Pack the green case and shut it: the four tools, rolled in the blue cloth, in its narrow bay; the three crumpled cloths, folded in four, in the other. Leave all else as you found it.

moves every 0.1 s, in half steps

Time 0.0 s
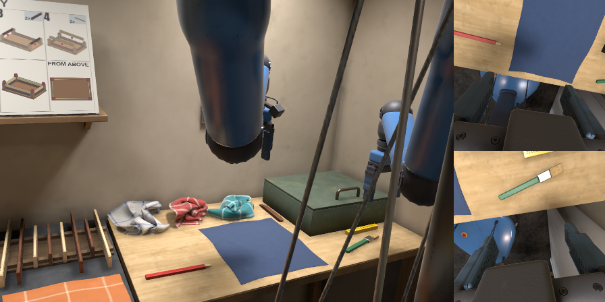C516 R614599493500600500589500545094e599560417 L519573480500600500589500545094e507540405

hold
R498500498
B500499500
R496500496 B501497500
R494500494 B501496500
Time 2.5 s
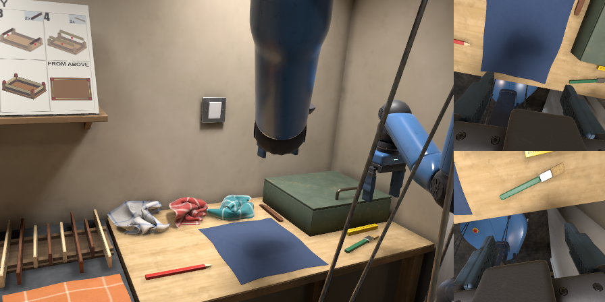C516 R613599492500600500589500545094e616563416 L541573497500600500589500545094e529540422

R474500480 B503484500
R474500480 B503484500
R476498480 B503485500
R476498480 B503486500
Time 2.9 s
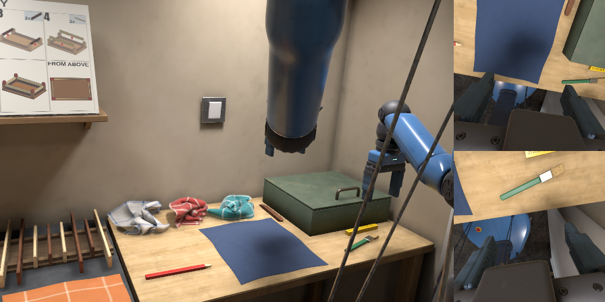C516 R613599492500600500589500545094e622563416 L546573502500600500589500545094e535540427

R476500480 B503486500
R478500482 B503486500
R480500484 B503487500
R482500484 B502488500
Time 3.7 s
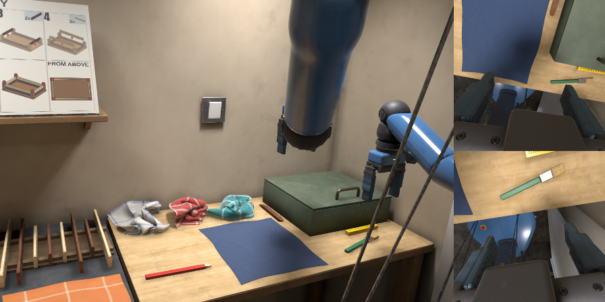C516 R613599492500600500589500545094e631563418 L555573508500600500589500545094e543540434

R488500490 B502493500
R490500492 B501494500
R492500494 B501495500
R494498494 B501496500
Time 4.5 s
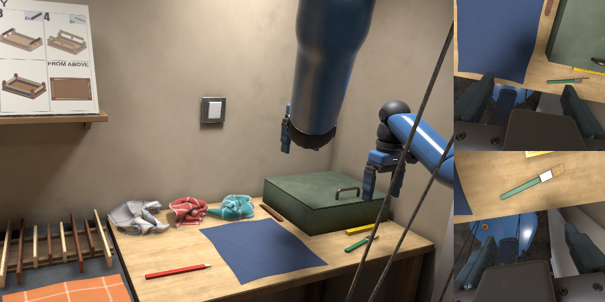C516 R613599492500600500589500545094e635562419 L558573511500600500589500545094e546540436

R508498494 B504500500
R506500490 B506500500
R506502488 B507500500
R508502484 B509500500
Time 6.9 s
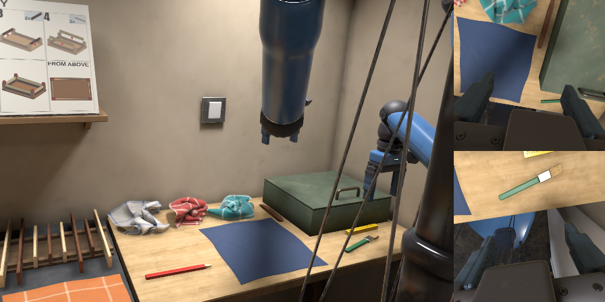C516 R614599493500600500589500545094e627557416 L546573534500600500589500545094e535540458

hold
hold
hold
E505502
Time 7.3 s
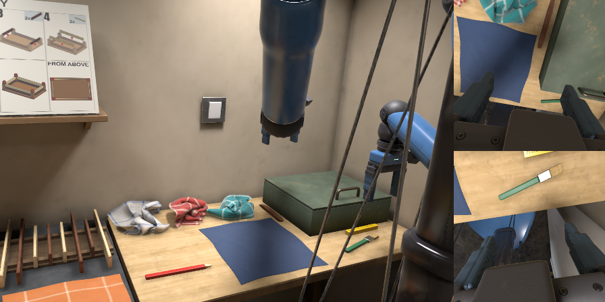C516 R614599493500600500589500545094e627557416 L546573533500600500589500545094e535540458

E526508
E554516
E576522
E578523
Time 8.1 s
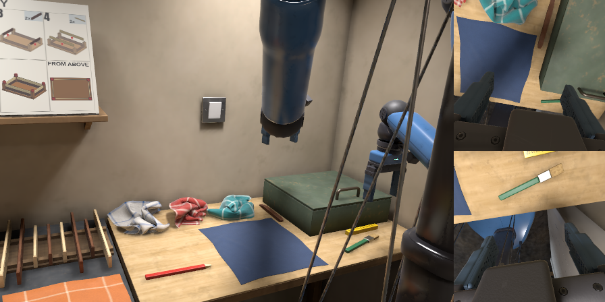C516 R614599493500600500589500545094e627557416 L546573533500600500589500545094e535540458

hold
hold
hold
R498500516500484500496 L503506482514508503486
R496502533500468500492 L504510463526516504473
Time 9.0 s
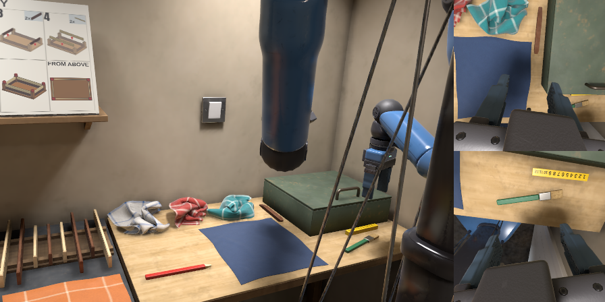C516 R612600503500600500569500572082e625560426 L548576522497596528596494529054e534555436

R493502538500464500500 L506510457531518504500
R493502538500464500496 L507512460530518506490
R494502536500464500500 L515514467530518506500
R494502536502466501496 L523516475530518506490
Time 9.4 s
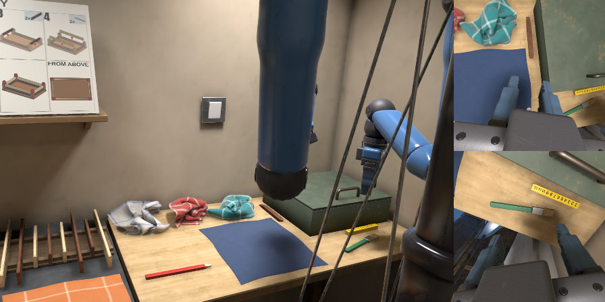C516 R611600511500600499546501589074e624562435 L550579514500587550599492513030e530561415

R495504539502466501500 L528518479530516506500
R495502539500464500496 L530518480533518504490
R493502538501464498500 L530518480533518504500
R494502536501464498496 L528516479531518504490
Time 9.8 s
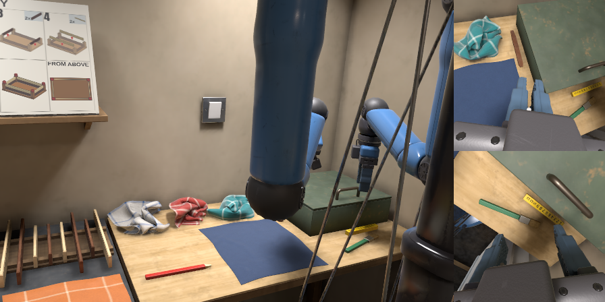C516 R609601520500600500520500598066e622563444 L556583509504572569600495498010e525563397

R494502536500464500500 L529514477531518504500
R493502538500464500496 L526514478528516505500
R493502538502464501500 L518510488518510503500
R496502537502466501496 L506504496506504500500
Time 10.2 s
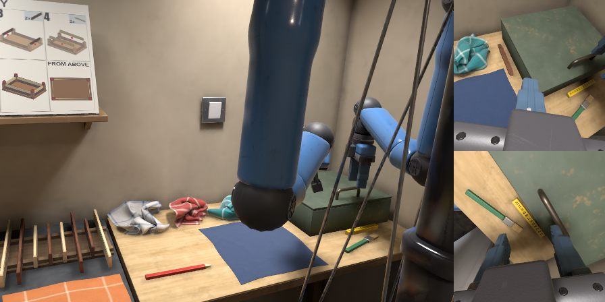C516 R608602528500600500492500600058e621563452 L562586505511557581599500487000e519562387

R496504537500466500500 L500500500
R493502538500464500496
R493502538500464500500
R495502535500466500500
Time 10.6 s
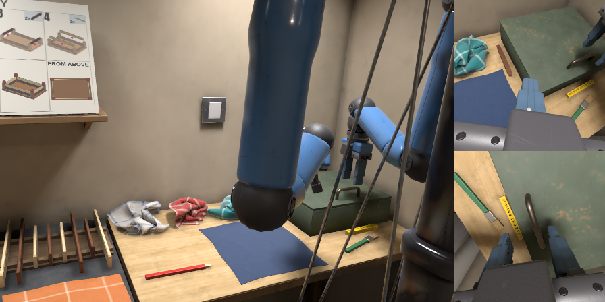C516 R607603537500600500465500594050e619562460 L562586505511557581599500486000e519562386

R496500520500480500500
hold
R500500500
hold
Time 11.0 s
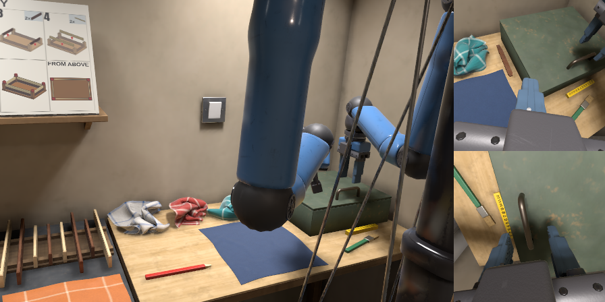C516 R606603539500600500457500590050e619561463 L562586505511557581599500486000e519562386

R501502498502500501495
R501516498
R501530498500500500491
R501536498
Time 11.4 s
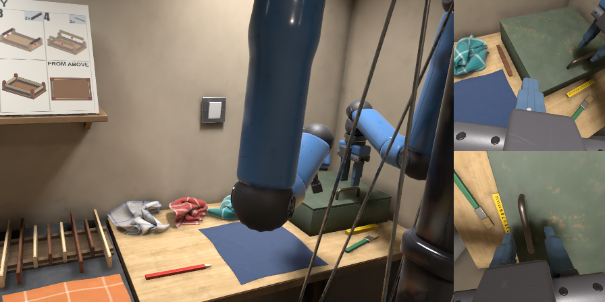C516 R606606539500600500457500590041e619562462 L562586505511557581599500486000e519562386

R501538496500500500495
R501538496
R499534497
R499520497
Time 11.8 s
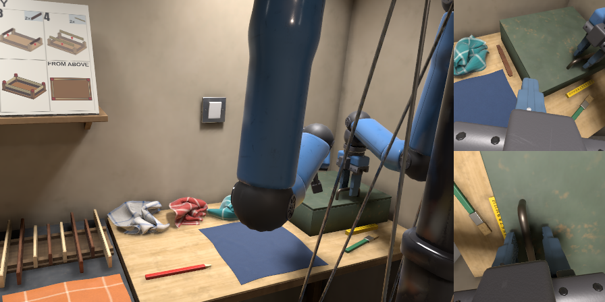C516 R606615539500600500457500590036e619562460 L562586505511557581599500486000e519562386

hold
hold
R500498500500502500464
hold
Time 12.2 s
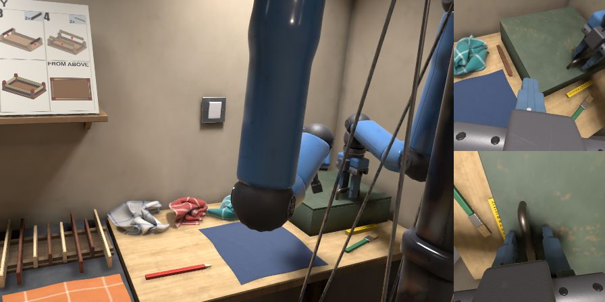C516 R606615538500600500457500590036e619562460 L562586505511557581599500486000e519562386

hold
hold
R500500500
hold
hold
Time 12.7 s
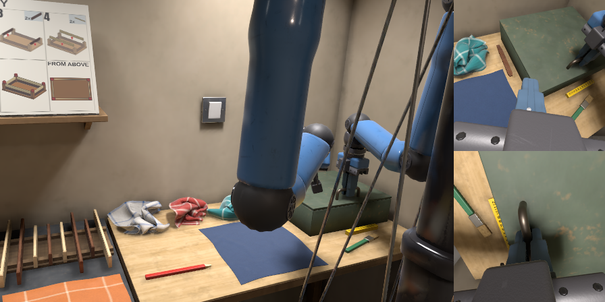C516 R606615538500600500457500590010e619562460 L562586505511557581599500486000e519562386

hold
R499496502
R499492502
R499486504
R499482504
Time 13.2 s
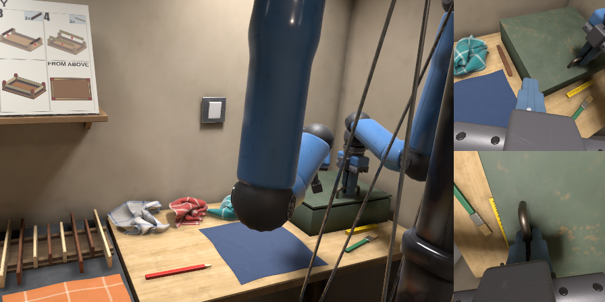C516 R606614539500600500457500590010e619562460 L562586505511557581599500486000e519562386

R498480506
R498478506
R498476506
R497474507
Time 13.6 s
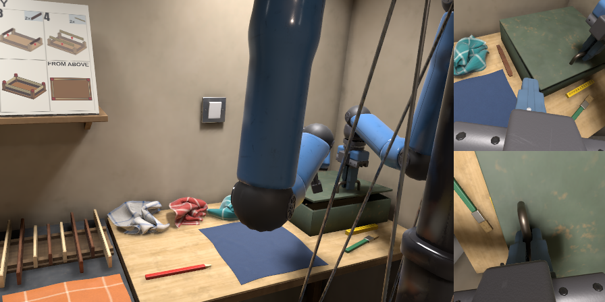C516 R606609539500600500457500590010e619562461 L562586505511557581599500486000e519562386

R497474507
R497474507
R497474507
R497476507502498501500
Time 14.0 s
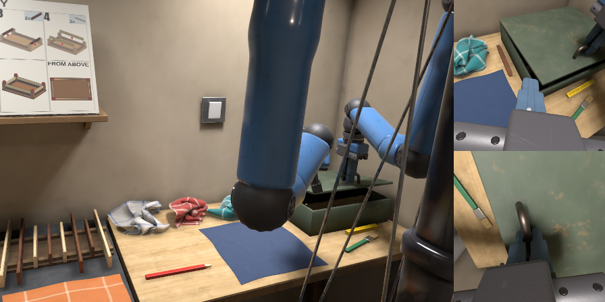C516 R605604541500600500457500590010e619561464 L562586505511557581599500486000e519562386

R498486506
hold
hold
hold
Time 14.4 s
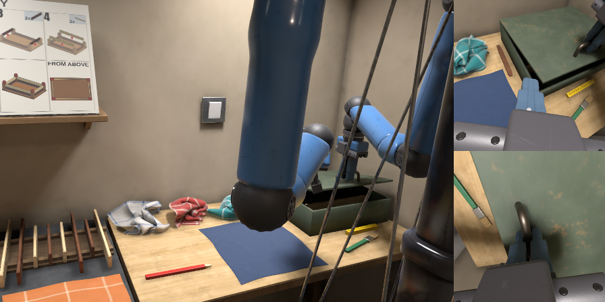C516 R605603541500600500457499590010e619561464 L562586505511557581599500486000e519562386

R497482507504500501500
R494466515506500502500
R491458518506498502500
R489456522507498503500
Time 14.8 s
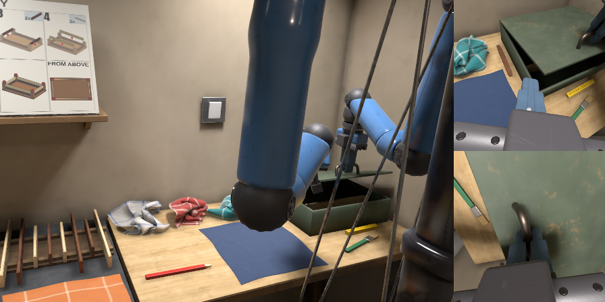C516 R604595544499600504458496590010e618561466 L562586505511557581599500486000e519562386

R487452527507498505500
R486448531507498505500
R484450535509498506500
R483454536509498506500
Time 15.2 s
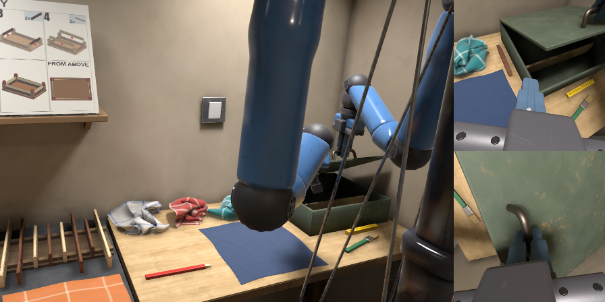C516 R601584551495599509458490590010e617559473 L562586505511557581599500486000e519562386

R482458540509498504500
R485472533507498503500
hold
R497502507
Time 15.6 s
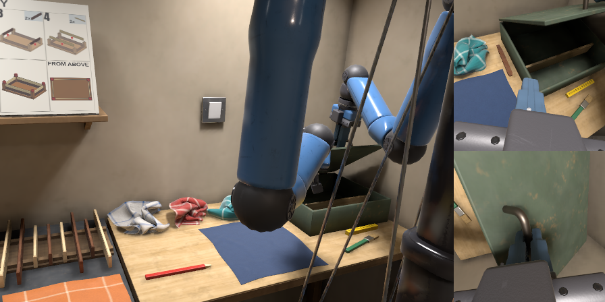C516 R599579555494599513458486590010e616557478 L562586505511557581599500486000e519562386

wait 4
L500502506
hold
L499500504
hold
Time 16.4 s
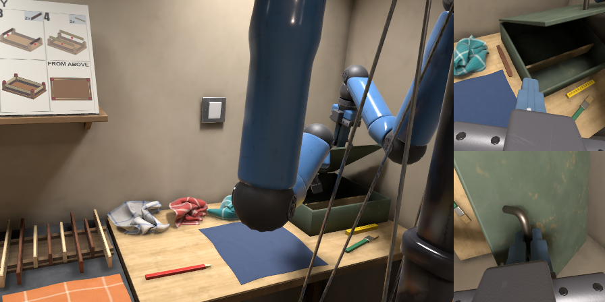C516 R599579555494599513458486590010e616557478 L562586505511557581599500486000e519562387

hold
R491492518507496505500
R486480531514496508500
R485480533512496507500
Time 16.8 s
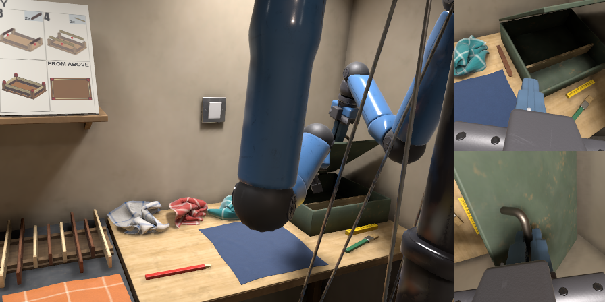C516 R597576559491598519459479589010e615557479 L562586505511557581599500486000e519562387

R486484529509496506500 L500500506
R486482531507496505500 L506492533509502499500
R485482533505496504500 L512484561516502498500
R486484531504496501500 L514480572519502497500
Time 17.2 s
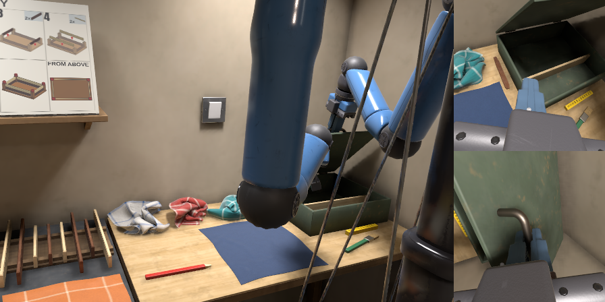C516 R594571565488597523460474588010e615555483 L563583514513550585599500485000e521562391

R487486527504496501500 L513478570521502496500
R490492520 L514478568521502496500
R493498512 L514480568520504497500
R495502507502496501500 L514478568520504497500
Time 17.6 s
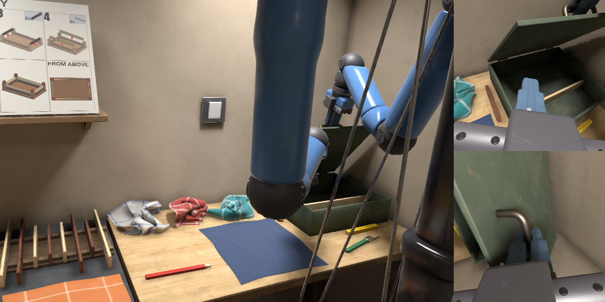C516 R592569568488596525460472587010e613553487 L567579529516536592599500483000e526563400

L514478568521502496500
L514478568521502496500
L512480563519502497500
L507488537
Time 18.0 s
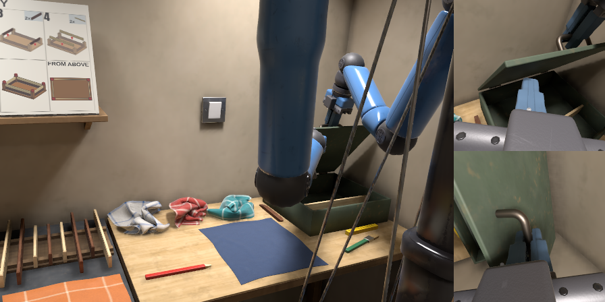C516 R592569568487596525460472587010e613554487 L569574543518521596598500482000e530562411

L502498512503502499500
hold
hold
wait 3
L498500499
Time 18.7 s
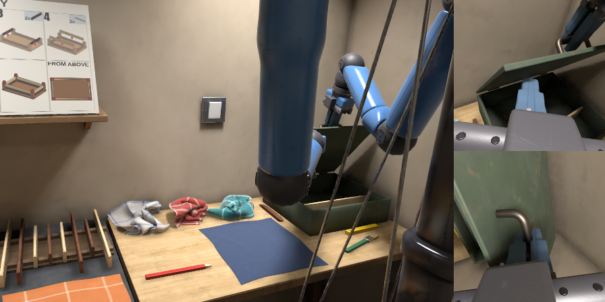C516 R592569568487596525460472587010e613554487 L570574543519521596598500481000e530562412

hold
hold
hold
L498496506
L496494509
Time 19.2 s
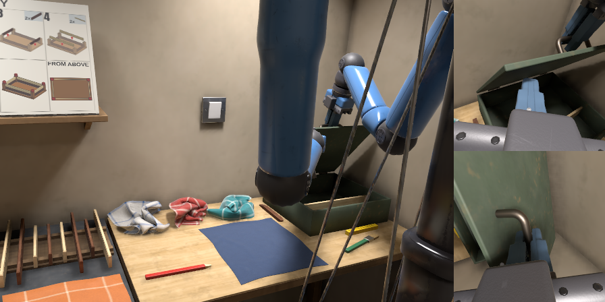C516 R592569568487596525460472587010e613554487 L569574544519521596598500481000e530562412

L496494509
R499504502500496500514 L497496507
hold
hold
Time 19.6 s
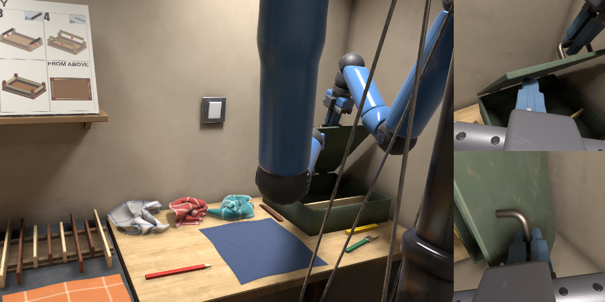C516 R592569568487596525460472587010e613554487 L569573545519521596598500481000e531561413

hold
hold
hold
R499496497
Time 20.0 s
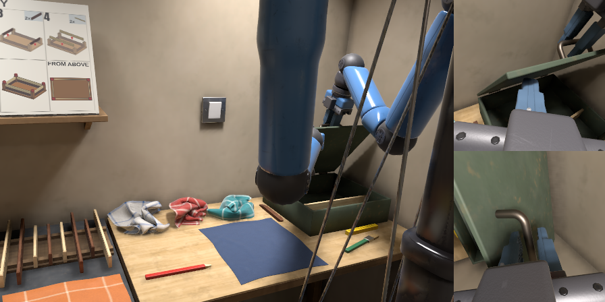C516 R592569568487596525458472586024e613554487 L569573545519521596598500481000e531561413

R502478494505500504500
R506456491512500507500
R506448490514500508500
R508450486514500508503
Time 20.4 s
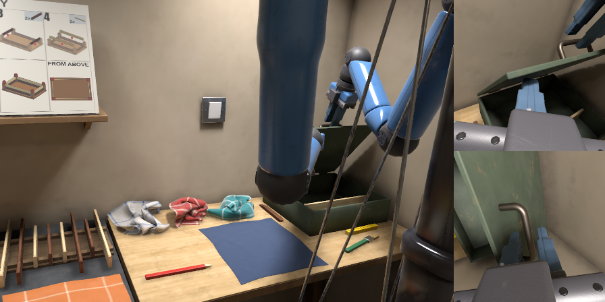C516 R593561567483593532460464584024e615554485 L569573545519521596598500481000e531561413

R521462470520500510500
R536476452527500513506
R545482442528500516500
R542482444526500515500
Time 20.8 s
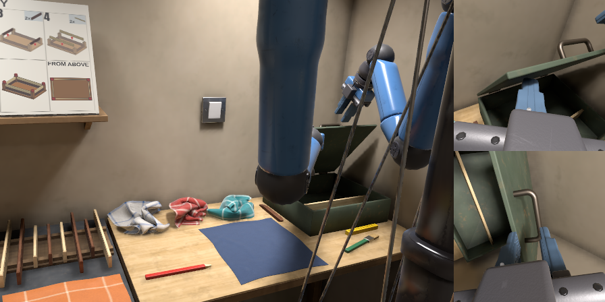C516 R600555557474584548464445576030e620560471 L569573545519521596598499481000e531561413

R524488467518500509500
R507496492
hold
hold
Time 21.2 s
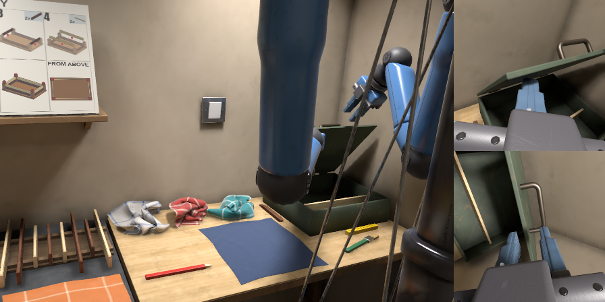C516 R603553553471578555467438571030e621561463 L569572545519521596598499481000e531561413

hold
R501500498
hold
R501500496
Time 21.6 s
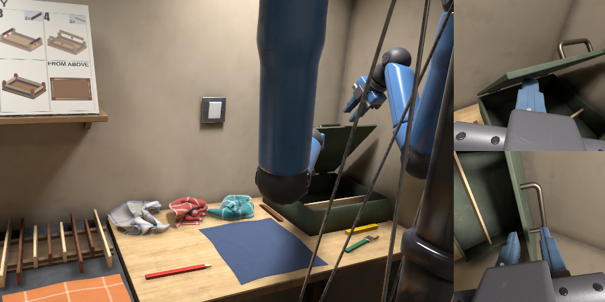C516 R603553553471578555467438571030e621561463 L569573545519521596598500481000e531561413

hold
hold
hold
L494490509
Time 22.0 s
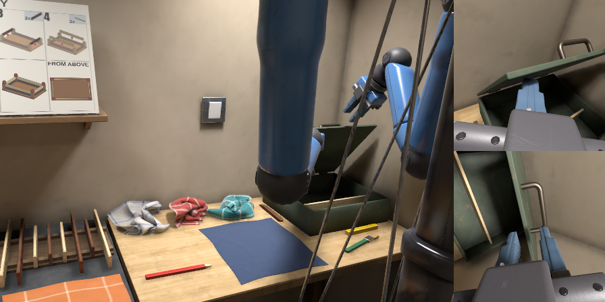C516 R604553553471579555467438571030e621561462 L569573545519521596598499481000e531561413

L491482518
L488478525
R500504500 L486476529
R506528491494500498500 L483474532
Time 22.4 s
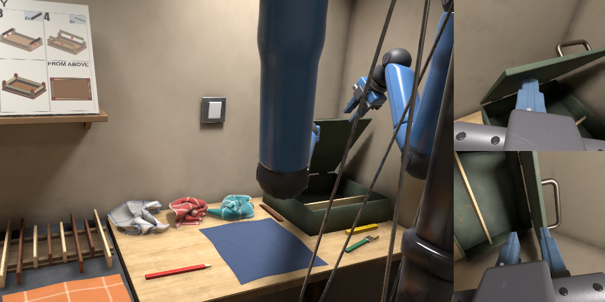C516 R604554553471579554466439571030e621562462 L566568551519521596598499481000e531561418

R512556481490500494503 L481474536
R515568478488500493500 L478472543
R515568478486500492504 L477472547
R514568480486500492500 L475474551
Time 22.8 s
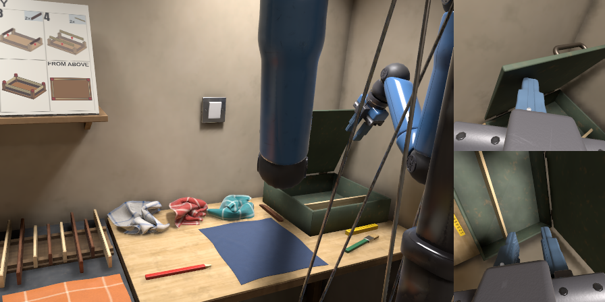C516 R607569548476586546463448577034e621562455 L561562561519521596598499481000e532558426

R514568480488500493500 L475480551
R516566472490500494500 L477484547
R517562464491500496503 L478486543
R518562460491498496500 L480488539
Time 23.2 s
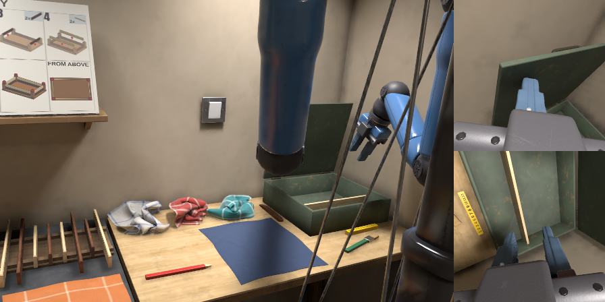C516 R611584541479590539461456581037e621563446 L556558572519521596598499481000e532555436

R518562460493498495500 L481492536
R517562462493500495500 L484494530
R516562461491500494500 L487496527
R517564462491500494500 L488498523
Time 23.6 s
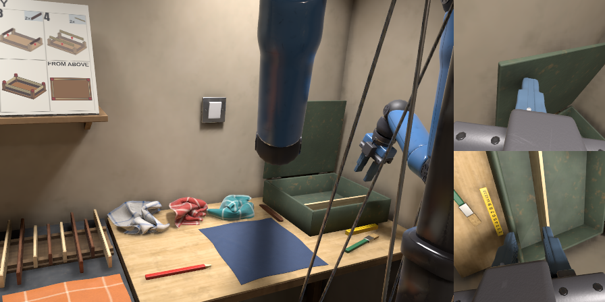C516 R614598533482593533459463583037e621562437 L553557579519521596598499481000e531551442

R517562462493500495503 L490498520
R517560462493500495500 L492500514
R514546471494500498500 L495498513
R506522485496500499500
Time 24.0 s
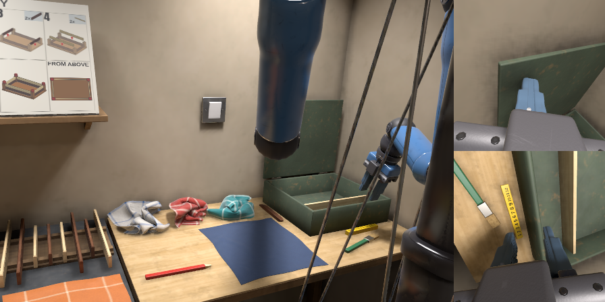C516 R618610525484595529458467585040e620561430 L551557582519521596598499481000e531549446

hold
hold
hold
hold
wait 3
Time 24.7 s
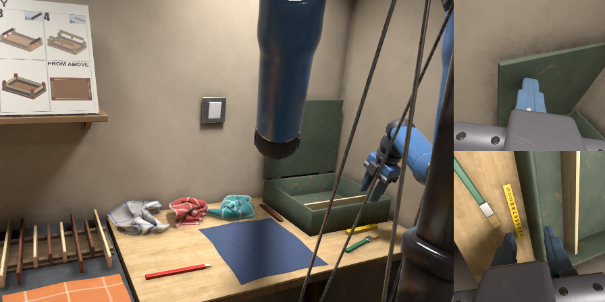C516 R618610525485595528458468585040e620561430 L551557582519521596598499481000e531549446

R499500502
hold
R499500502
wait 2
L498500506
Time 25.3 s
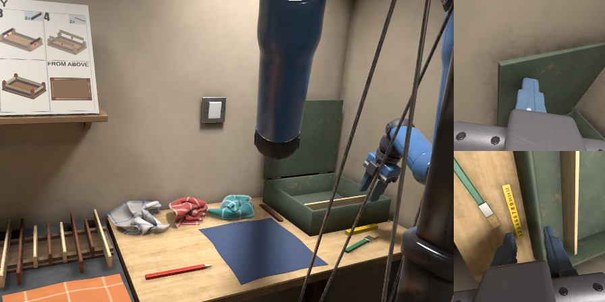C516 R618610526485595528458468585040e620561430 L551557582519521596598499481000e531549446

L496500509
L496500511
L495500513
L495500513500498500500
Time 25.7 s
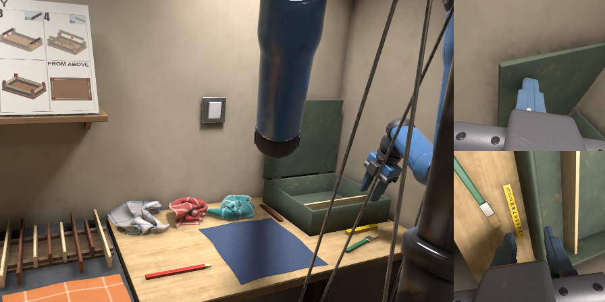C516 R618610525485595528458468585040e620561430 L551557582519521596598500480000e531549447

L494500515
hold
hold
L497500507
L500498500
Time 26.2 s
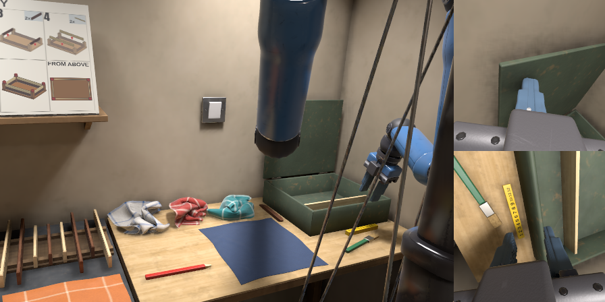C516 R618610525485595528458468585040e620561430 L551557582519521596598500481000e531549447

L501498496
L503498493
L507498488
R501498498 L509498482
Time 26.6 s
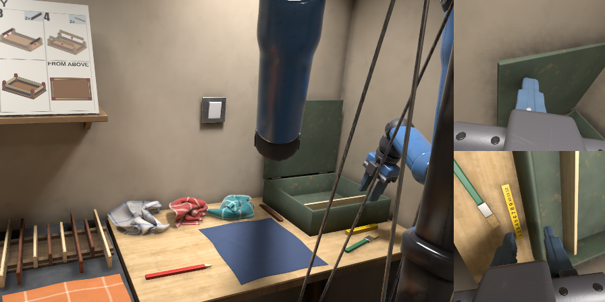C516 R617610526485595528458468585040e620561430 L552557581518521596598500481000e531550445

L512498475
L513498473
L507500481
hold
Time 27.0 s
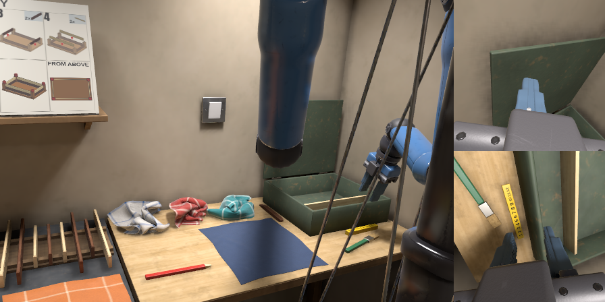C516 R618610526485595528458468585040e620561430 L554557576518521596598500481000e532552440

hold
hold
L487512467491508507510
L474522429481514514507
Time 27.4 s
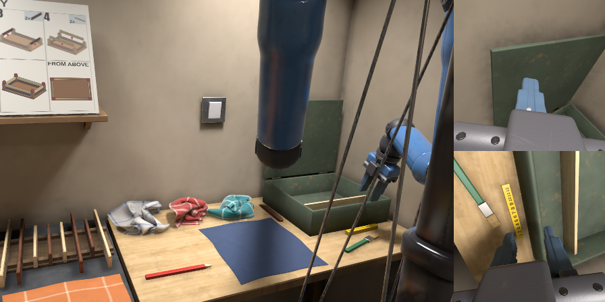C516 R618610526485595528458468585040e620561430 L553558573520524595598501479000e531554438

L467524416480516518500
L466522418480516518506
L466524418478516517500
L467526420478516517506
